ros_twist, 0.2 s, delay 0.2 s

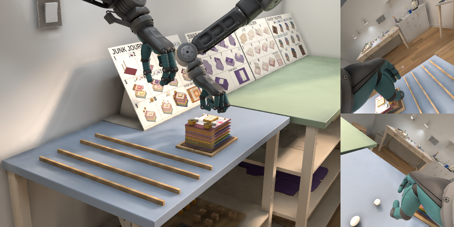R 257 -190 44, -1 0 -100, -96 -27 1, 14, tips 17 27 106, 17 68 108, 7 43 74, -10 41 66. L 158 130 233, 0 1 -100, 96 27 0, 33, tips 15 -23 124, 24 -71 125, 6 -71 125, -10 -40 66. Base. Camera -704 787 496, 74 -60 -32, -63 -78 0

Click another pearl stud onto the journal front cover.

right_twist: {linear: {x: 0.023, y: -0.025, z: -0.047}, angular: {x: 0.00, y: 0.00, z: 0.00}}
right_gripper: {position: 0.014}
right_thumb: {thumb_x: 0.000, thumb_y: 0.000, thumb_z: 0.000}
right_index: {index_x: 0.000, index_y: 0.000, index_z: 0.000}
right_middle: {middle_x: 0.000, middle_y: 0.000, middle_z: 0.000}
right_ring: {ring_x: 0.000, ring_y: 0.000, ring_z: 0.000}
left_twist: {linear: {x: 0.000, y: 0.000, z: 0.000}, angular: {x: 0.00, y: 0.00, z: 0.00}}
left_gripper: {position: 0.033}
left_thumb: {thumb_x: 0.000, thumb_y: 0.000, thumb_z: 0.000}
left_index: {index_x: 0.000, index_y: 0.000, index_z: 0.000}
left_middle: {middle_x: 0.000, middle_y: 0.000, middle_z: 0.000}
left_ring: {ring_x: 0.000, ring_y: 0.000, ring_z: 0.000}
cmd_vel: {linear: {x: 0.000, y: 0.000}, angular: {z: 0.00}}
